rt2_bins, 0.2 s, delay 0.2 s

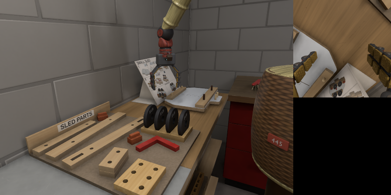R 282 -572 141, 0 0 -100, 99 -16 0, 120. Base. Camera 707 321 390, -32 -90 -29, -94 34 -3

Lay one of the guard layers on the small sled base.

0 154 156 129 128 127 149 24 128 128 128
